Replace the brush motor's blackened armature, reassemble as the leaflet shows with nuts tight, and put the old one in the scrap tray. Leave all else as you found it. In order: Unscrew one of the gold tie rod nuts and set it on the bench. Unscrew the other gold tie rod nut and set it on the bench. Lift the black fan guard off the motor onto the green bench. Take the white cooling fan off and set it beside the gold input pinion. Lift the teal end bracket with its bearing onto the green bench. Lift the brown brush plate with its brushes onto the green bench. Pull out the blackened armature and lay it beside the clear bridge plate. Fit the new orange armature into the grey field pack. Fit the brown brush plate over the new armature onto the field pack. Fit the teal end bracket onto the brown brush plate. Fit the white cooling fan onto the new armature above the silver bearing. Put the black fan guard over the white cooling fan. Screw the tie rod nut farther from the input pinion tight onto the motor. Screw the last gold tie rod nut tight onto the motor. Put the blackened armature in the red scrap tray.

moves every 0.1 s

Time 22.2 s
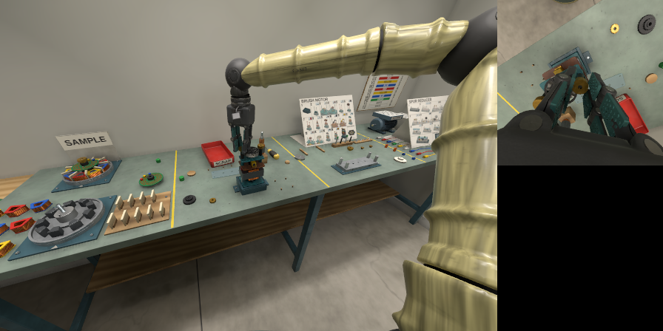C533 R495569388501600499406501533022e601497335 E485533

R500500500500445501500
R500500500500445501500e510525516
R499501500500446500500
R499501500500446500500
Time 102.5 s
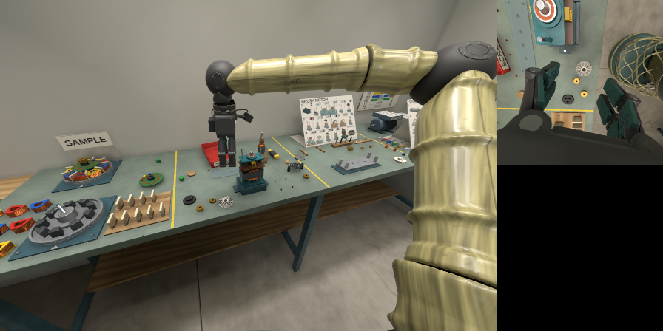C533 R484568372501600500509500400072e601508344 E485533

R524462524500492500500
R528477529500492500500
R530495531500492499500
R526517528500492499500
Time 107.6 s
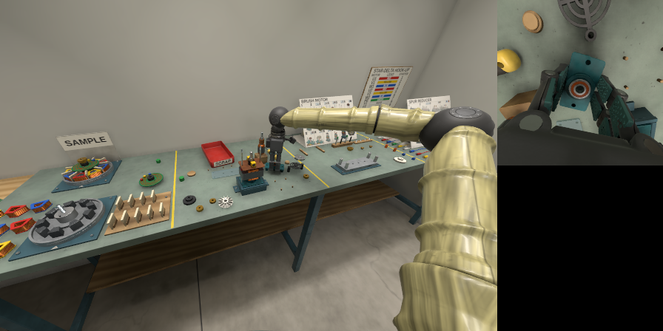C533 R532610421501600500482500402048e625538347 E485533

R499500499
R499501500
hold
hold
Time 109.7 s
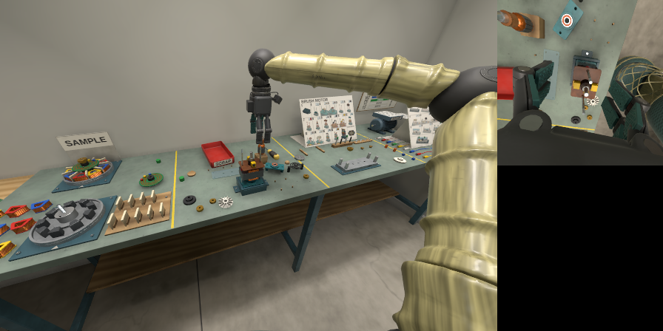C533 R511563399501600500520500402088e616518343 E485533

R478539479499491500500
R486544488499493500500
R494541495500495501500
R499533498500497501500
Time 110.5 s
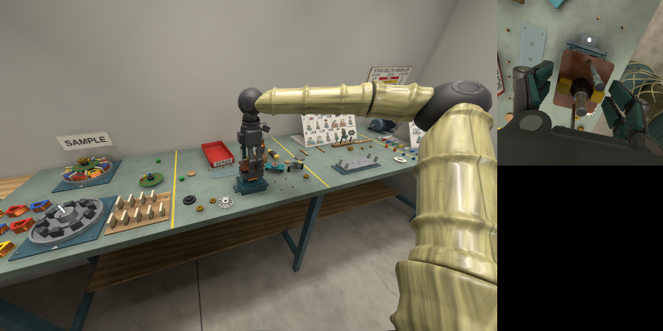C533 R503589391501600500534500406088e614525348 E485533

hold
R500499500500500500477
hold
hold
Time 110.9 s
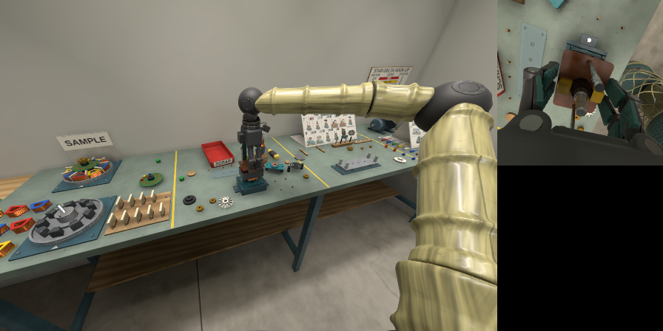C533 R503588391501600500534500406071e615525348 E485533

hold
hold
R499495500
R499488500
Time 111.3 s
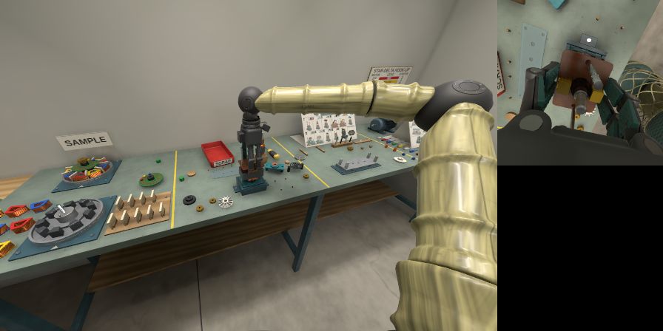C533 R503587391501600500534500406071e614524347 E485533

R500480499500500500490
R500475499
R499472500
R499471500
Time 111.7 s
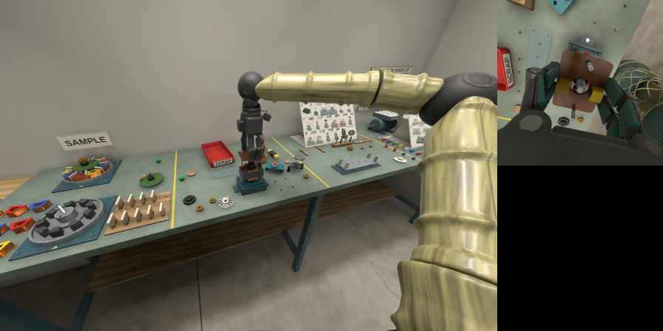C533 R503576391501600500533500406071e614520346 E485533

R500471499
R501470500e498493497
R507468500
R516467501
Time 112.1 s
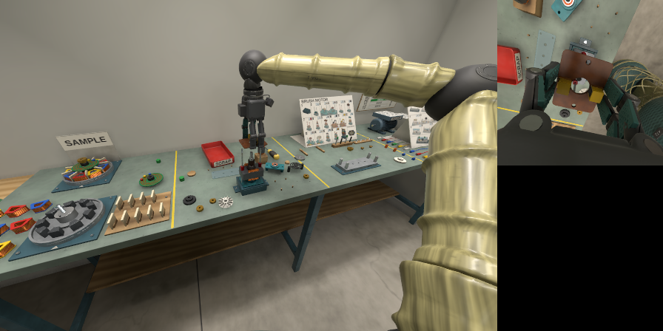C533 R504565391501600500534500406071e614517343 E485533

R529472502
R539485502
R544503504
R543519504
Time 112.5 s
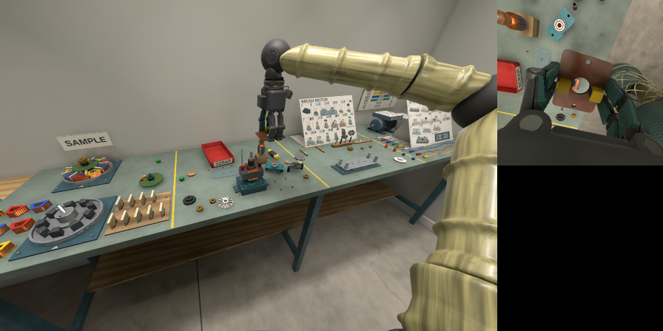C533 R522559393500600500534500406071e625519337 E485533

R537532503
R530540502
R523545502
R518548502
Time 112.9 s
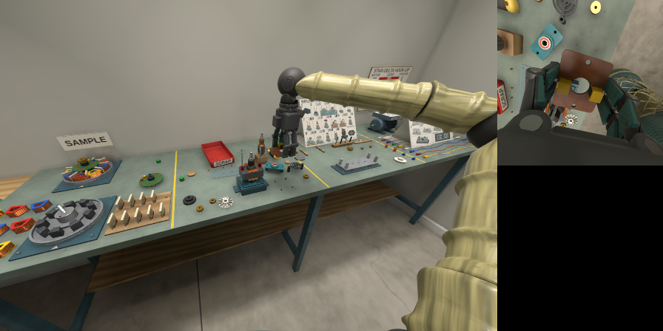C533 R534575394501600500534500406071e637530333 E485533

R513550501e515525499
R510550500e511524501
R507550500e509521501
R504548500e506518502
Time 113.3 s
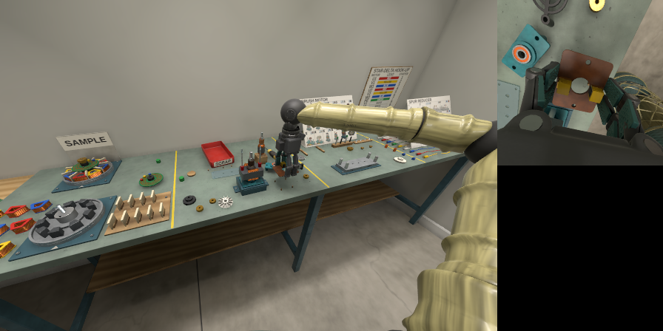C533 R539598394501600500534499406071e642540333 E485533

R502543500e503515503
R500534500e502512503
R499524500
R499515500
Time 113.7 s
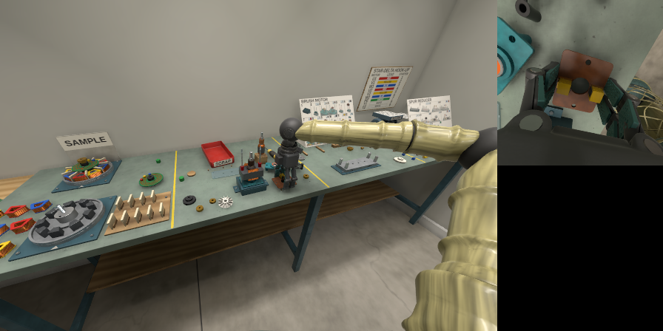C533 R540614394501600500534499406071e643546334 E485533

R500508499
hold
hold
R500500500
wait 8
R500500500500500500516
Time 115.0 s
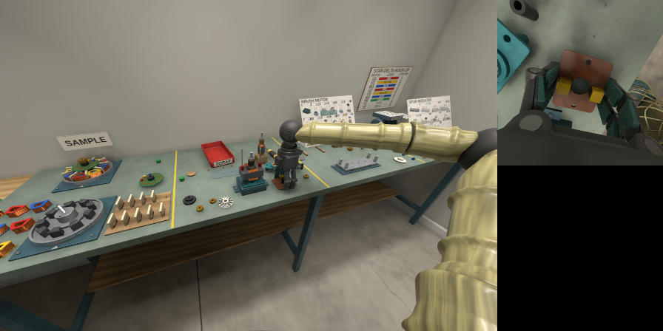C533 R540615394501600500534499406071e643546335 E485533

hold
R499501500
hold
hold
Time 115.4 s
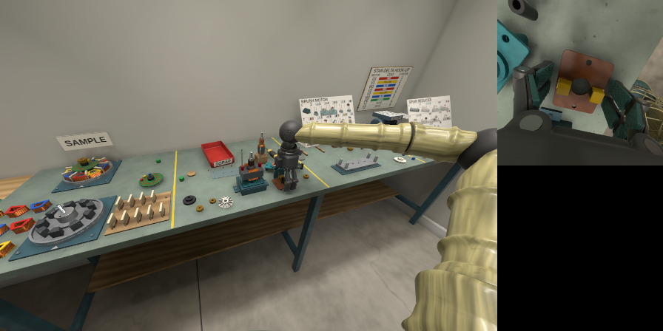C533 R540616394501600499534499406088e643546335 E485533

hold
R500496499
R500487499500500501500
R497475499498500505500
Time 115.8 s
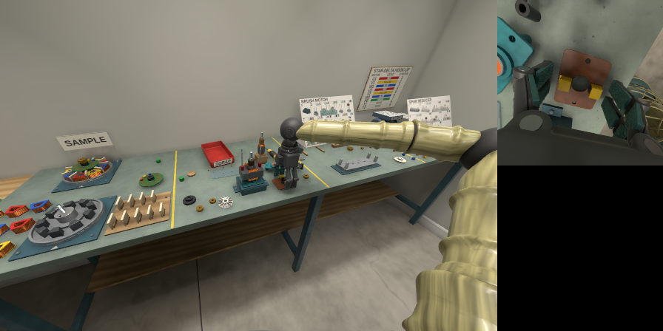C533 R540612394499600499534499406088e643546334 E485533

R491462499494500517500
R483453500490500529500
R474449500488500536500
R464450501487500538500
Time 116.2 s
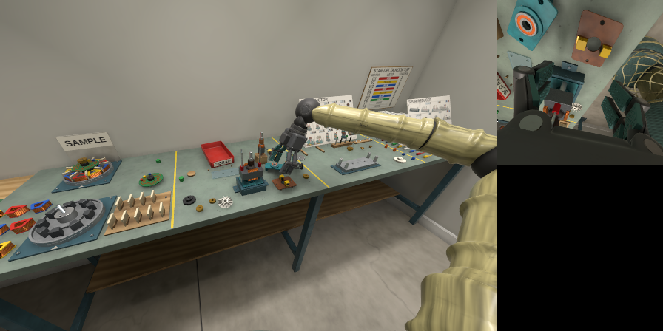C533 R530591394457589485534500406088e649549329 E485533

R456455501487500538500
R454463500488501535500
R460477499490501529500
R467491498493500522500
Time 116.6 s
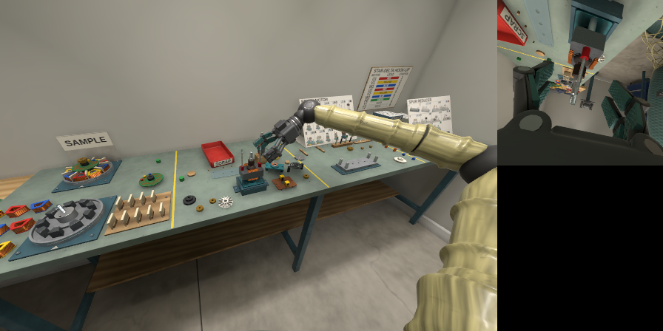C533 R514578394425561473533500406088e649555332 E485533

R473506495496500512500
R478516493
R483518494
R487514495500500501500
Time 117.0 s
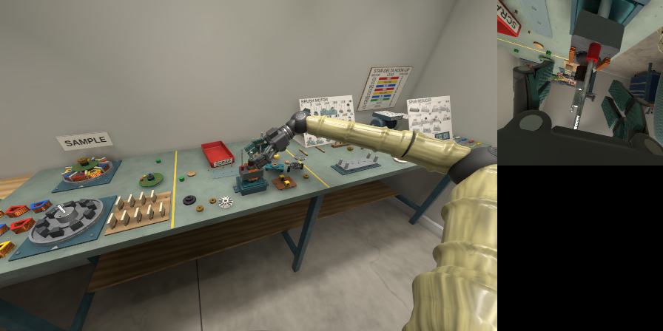C533 R504584391419551471533500406088e647559335 E485533

hold
R498501499
hold
hold
R499500500500500500460
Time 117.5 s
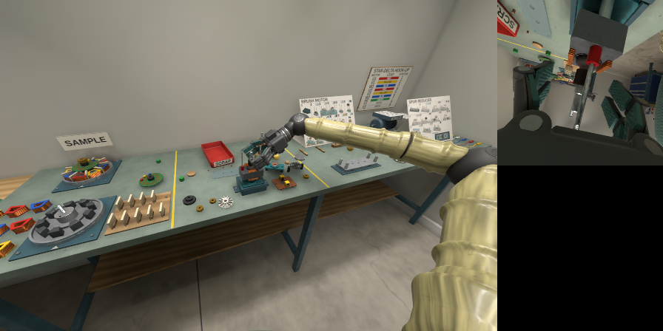C533 R503585391419551471533500406088e646559336 E485533

R499500500500500500460
R499500499500500500460
R500500499500500500460
R500500500500501500460
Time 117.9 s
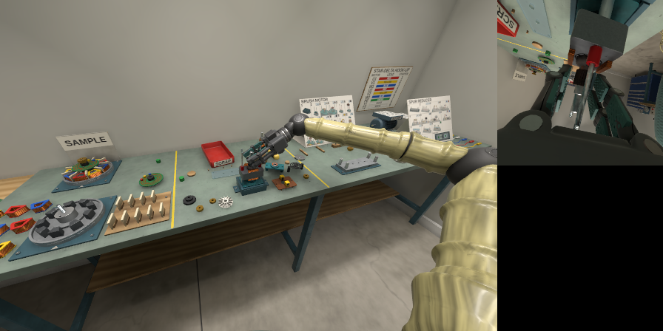C533 R503585391419551471533500406031e646559336 E485533

R499500500500500500469
R499500500500500500500
hold
R499497500
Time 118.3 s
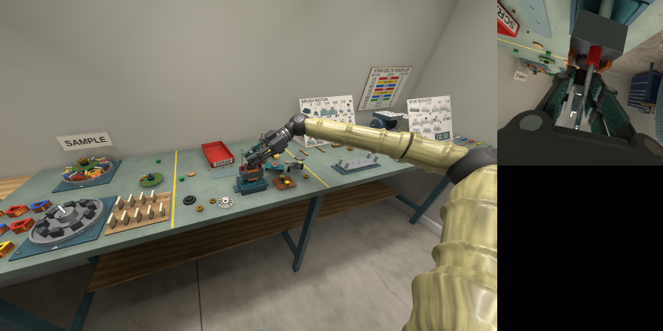C533 R503585391419551471533500406025e646559336 E485533

R499489500
R499480499
R500473498
R500469499
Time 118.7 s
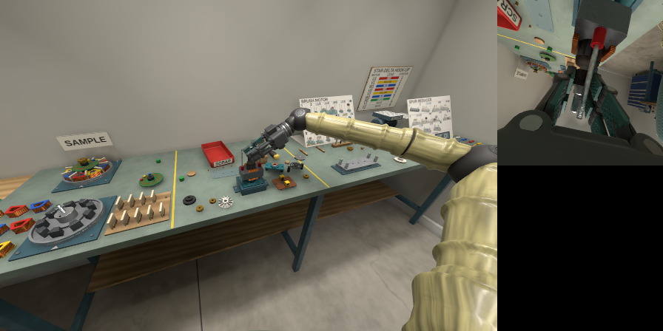C533 R503578391419551472533500406025e646557335 E485533

R500464500
R500458500500500500500
R499454499501501497500
R495453499503503493500
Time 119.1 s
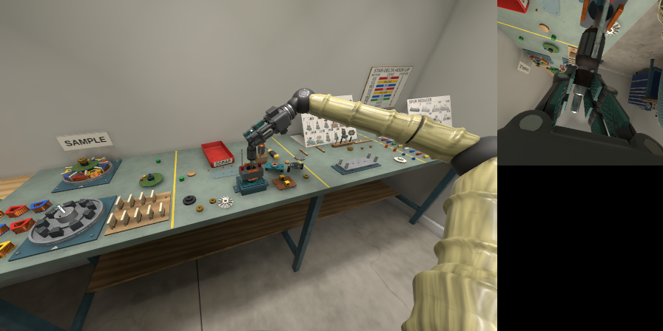C533 R503561391420553472532499405025e644550335 E485533

R486455499504505489500
R476460499504506486500
R464469499504506484500
R456481500505506483500
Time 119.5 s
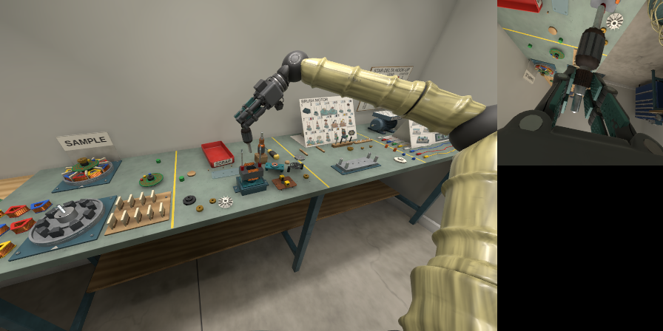C533 R496546391429567481526499403025e632532339 E485533

R452493500504507483500
R452503500503507484500
R454514500503507484500
R456521501503507483500
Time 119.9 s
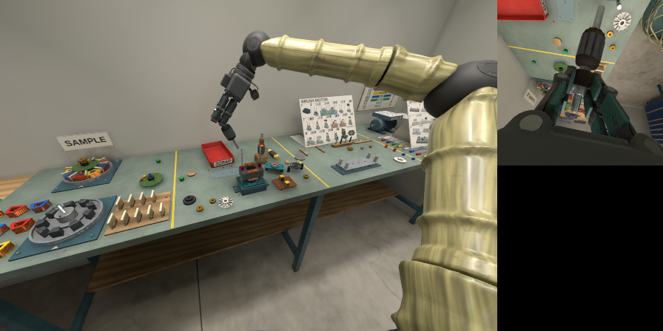C533 R476544392447584491516499401025e609513344 E485533

R459526500503506483500
R463531500502506483500
R468536500501507482500
R471540500501507482500
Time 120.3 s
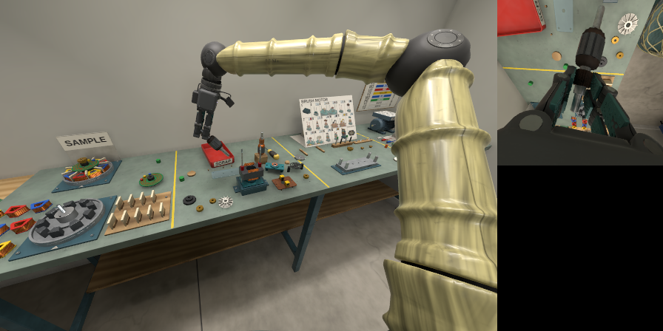C533 R457559392473596498505499400025e584503347 E485533

R475541500501506483500
R479543499500506483500
R483544499500507482500
R486545500500506482500
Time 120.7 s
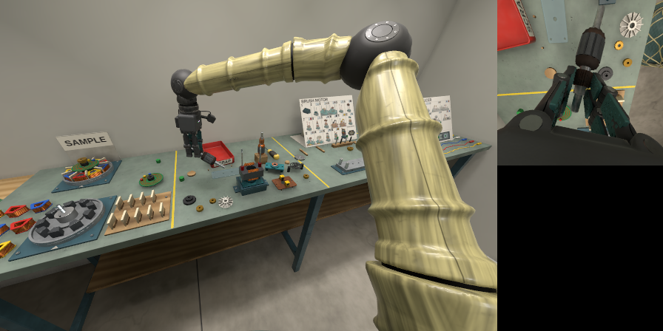C533 R448579392498600500495499400025e560500350 E485533

R489545499499506483500
R493546499498506483500e447511505
R496546500498506483500e448514505
R497542499498506484500
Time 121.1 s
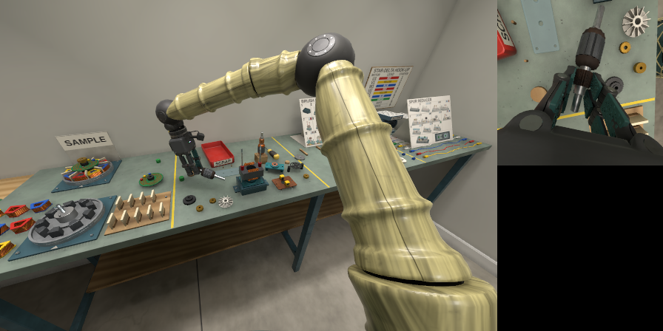C533 R445597392521598496487499401025e537505353 E485533

R498533499499504489500
R500523500500502494500
R501514499
R500507499
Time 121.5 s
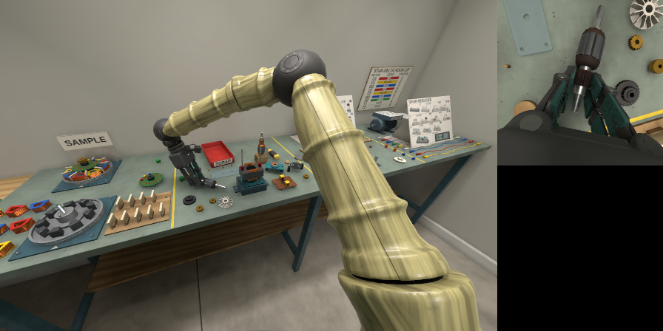C533 R444612392533594494481500402025e529511355 E485533

hold
R500501499
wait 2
R500498500500500500500
hold
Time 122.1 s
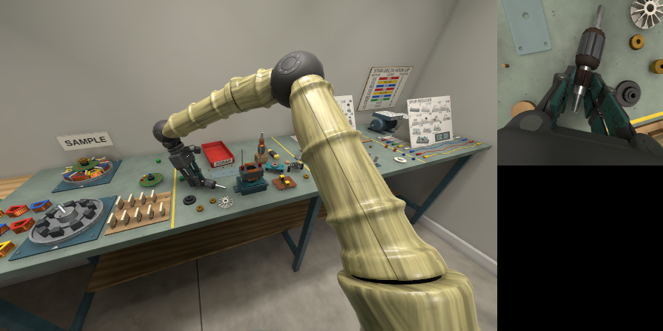C533 R444612392535594494482501402025e528511355 E485533

hold
hold
R500500500500500499537
R500501499500500500500
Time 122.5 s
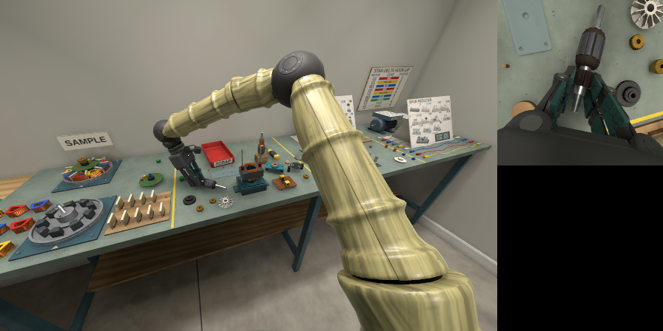C533 R444612392534594494482500402025e528511355 E485533

R500502499
hold
hold
hold
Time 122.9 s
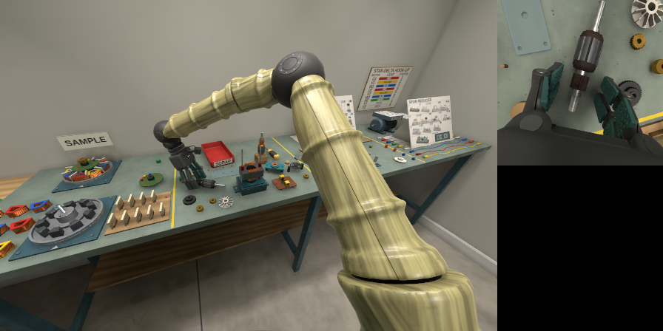C533 R444613392534594494482500402062e528511355 E485533

R500498500
R500490500
R500479500
R504466502500497502500
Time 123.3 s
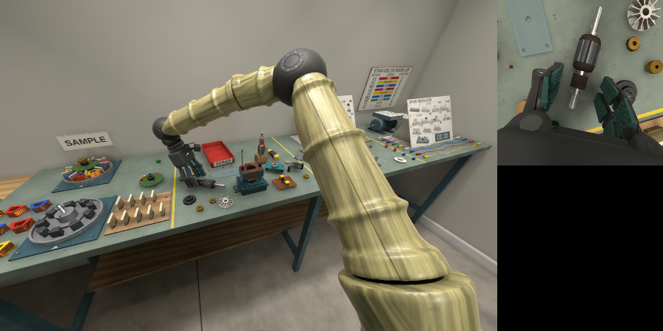C533 R444608392534594494482500402062e529510354 E485533

R509458506500494504500
R517456512500493504500
R524459517500493504500
R529465521500493505500
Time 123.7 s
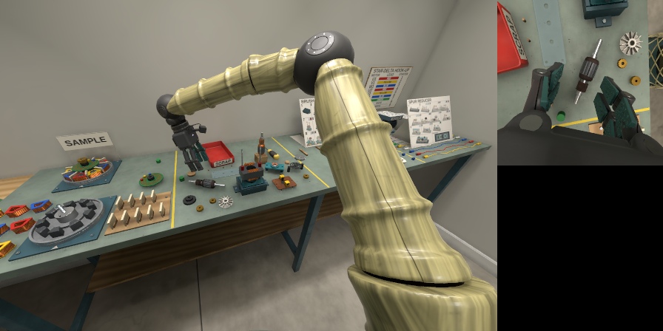C533 R451590397528596497492500400062e541503352 E485533

R534468523501493505500
R536473525501493504500e537494496
R537475526500493504500e536497497
R538478526500493504500e536501499
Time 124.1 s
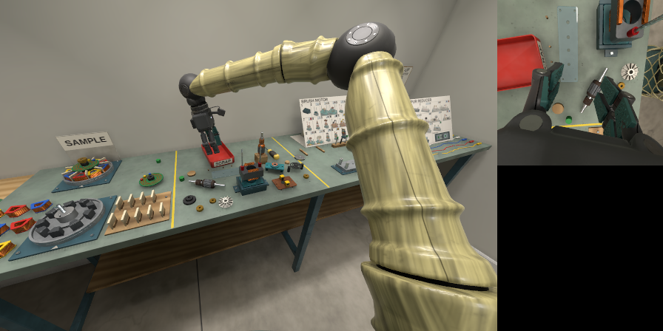C533 R465579407522598500501500400062e558501350 E485533

R540481527500493504500e536503499
R539483527499493504500
R539484528499493504500
R540487528500493504500
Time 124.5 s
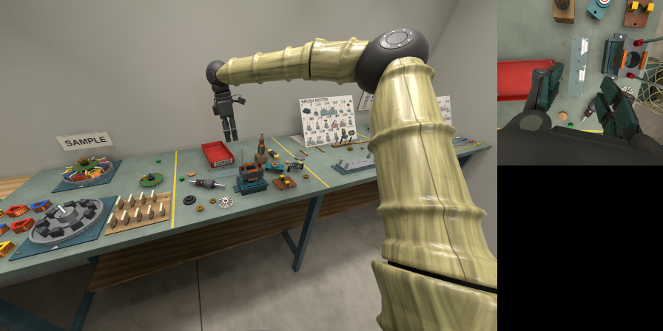C533 R484569420514599501514499401062e574503350 E485533

R541489528500493505500
R541490528499493505500
R541493529499493504500
R541497529499493504500
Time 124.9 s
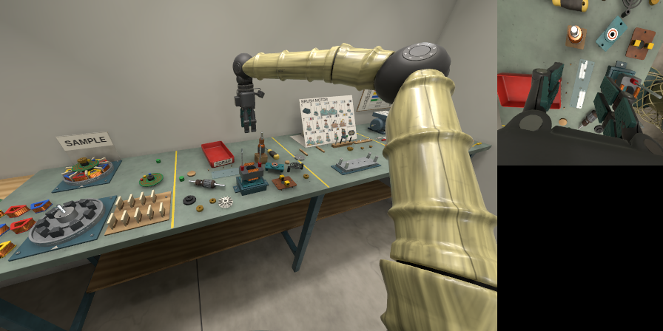C533 R500565431507600501523499403062e587509351 E485533

R539500527500494504500
R530505521500495503500
R519510513499496502500
R508507506
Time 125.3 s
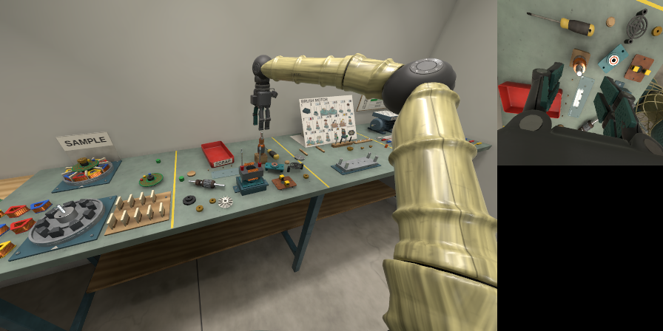C533 R516567442501600499533499406062e594515352 E485533

hold
hold
hold
R500507501501500500482
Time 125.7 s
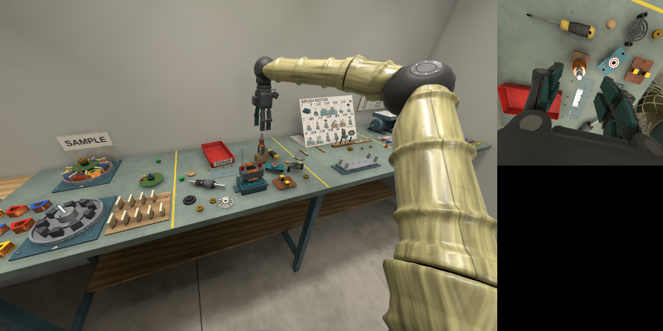C533 R517568443501600500533499406062e595516352 E485533

R500514501
R500523501
R499529501
R499531500
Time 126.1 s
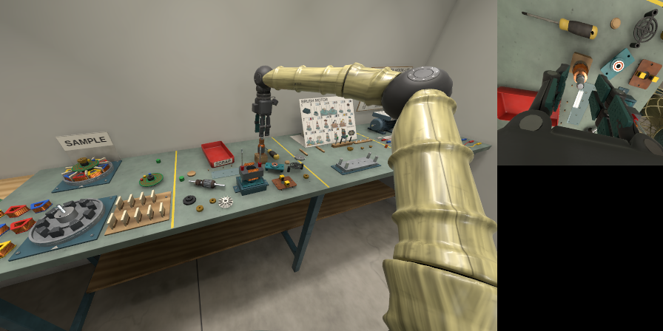C533 R517577444501600500533500406044e596519354 E485533

R500527499
R500521499
R500515500
R499508500
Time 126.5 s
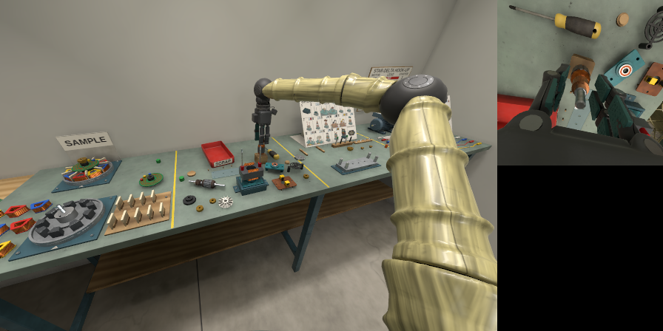C533 R517587444501600500533500406044e598522355 E485533

hold
hold
hold
hold
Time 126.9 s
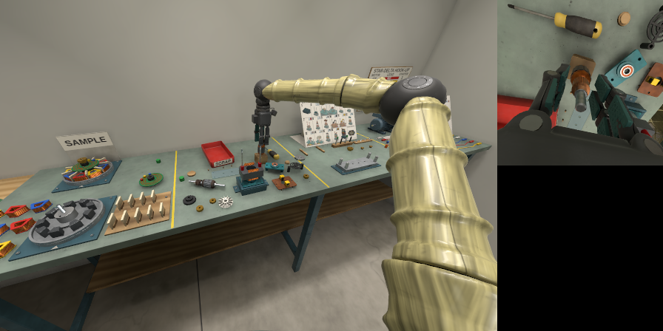C533 R517588444501600500533500406044e598523355 E485533

R500499500500500500460
R500499499500500500460
R500499499500500500460
hold
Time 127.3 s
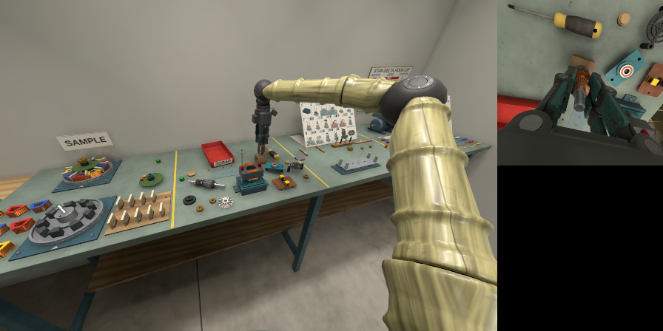C533 R517588443500600500533500406023e598523355 E485533

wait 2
R499494500
R499485500
R499475499
R499467498
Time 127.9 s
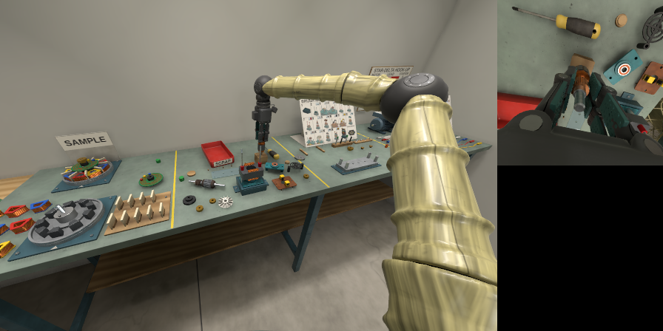C533 R517583443501600500533500406023e597521354 E485533

R499460498
R499454496
R498449492
R496446487
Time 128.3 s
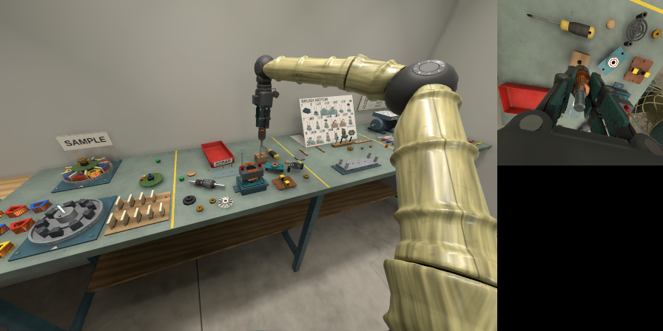C533 R516564442501600500533500406023e595514351 E485533

R494447481e494476486
R493451475
R492455469
R490460464
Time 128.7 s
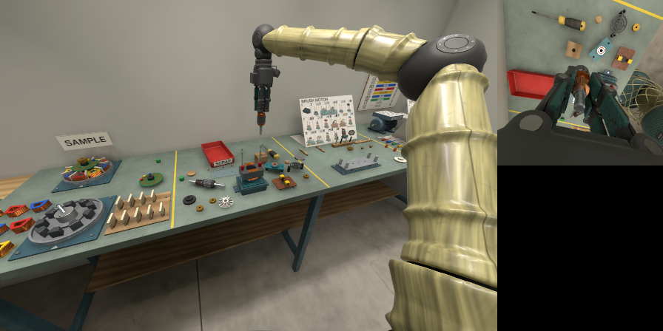C533 R514543432501600500533500406023e595504345 E485533

R488467459
R487475453
R486486450
R486499449
